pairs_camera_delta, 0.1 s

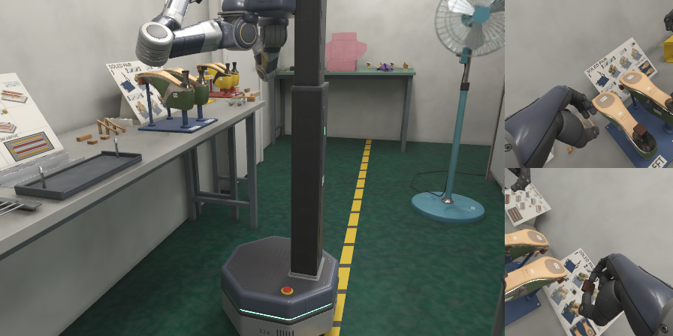R -242 -569 1734, -45 85 27, -86 -33 -38, 10, tips 17 29 107, 18 63 108, 6 45 63, -10 43 56, -22 42 51. L -321 -457 1413, -6 80 60, 80 40 -45, 21, tips 15 -29 124, 25 -64 126, 7 -65 126, -10 -41 63, -21 -39 57. Base. Camera 1203, -3 -95 -32

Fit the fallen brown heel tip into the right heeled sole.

R: position x=-7 y=+3 z=-18 rotation rx=-3.6 ry=-4.5 rz=+3.9 grip=-10 thumb thumb_x=+0 thumb_y=+5 thumb_z=-2 index index_x=+1 index_y=-7 index_z=-3 ring ring_x=+0 ring_y=-1 ring_z=+1 little little_x=+0 little_y=+0 little_z=+0 | L: position x=-6 y=-8 z=+9 rotation rx=+5.9 ry=+4.2 rz=-5.6 grip=+15 thumb thumb_x=+0 thumb_y=+7 thumb_z=+0 index index_x=+0 index_y=-8 index_z=+0 middle middle_x=+0 middle_y=-7 middle_z=-1 ring ring_x=+0 ring_y=+0 ring_z=+1 little little_x=+0 little_y=+0 little_z=+1
